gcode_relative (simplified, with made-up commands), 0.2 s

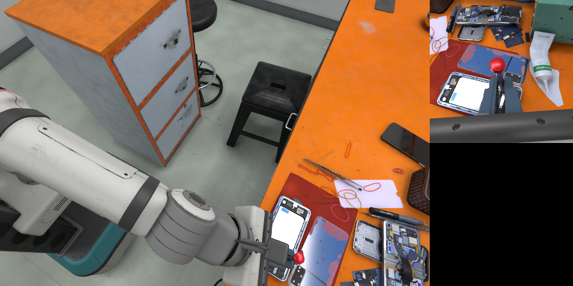R 140 -754 81, 21 -73 -65, -96 -28 0, 8. Camera 78 -651 516, 41 23 -88, 48 -88 -1

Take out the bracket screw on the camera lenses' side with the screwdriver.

G91 G1 X0.0 Y0.0 Z3.0 A0.0 B0.0 C0.0 S0.2
